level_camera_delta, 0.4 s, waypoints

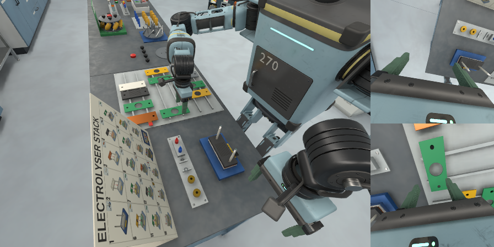R 12 558 582, -1 100 -1, -37 0 93, 65. L 211 393 112, 0 100 0, -36 0 93, 110. Base. Camera 619, 4 76 64, 100 -6 0

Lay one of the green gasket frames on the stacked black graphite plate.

R490508513500503500500 L500500500 B500500500
